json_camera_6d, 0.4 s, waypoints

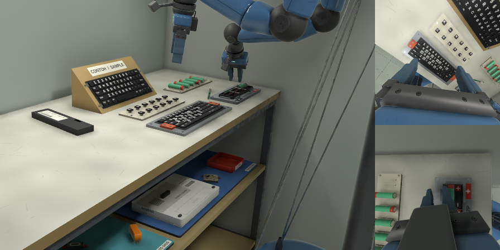R 193 -191 1801, 11 63 77, 95 16 -27, 26. L -33 -213 1345, -16 90 40, -6 -41 91, 94. Base. Camera 443, 7 -94 -32
{"right": {"position": [0.193, -0.191, 1.801], "rotation": [0.289, -0.758, 0.585, 0.951, 0.156, -0.268], "gripper": 0.026}, "left": {"position": [-0.033, -0.213, 1.345], "rotation": [-0.985, -0.122, -0.119, -0.059, -0.409, 0.911], "gripper": 0.094}, "base": [0.000, 0.000, 0.000]}

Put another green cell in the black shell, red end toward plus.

{"right": {"position": [0.143, -0.221, 1.819], "rotation": [-0.070, -0.791, 0.607, 0.989, 0.025, 0.148], "gripper": 0.026}, "left": {"position": [-0.033, -0.213, 1.345], "rotation": [-0.985, -0.123, -0.119, -0.059, -0.409, 0.910], "gripper": 0.094}, "base": [0.000, 0.000, 0.000]}
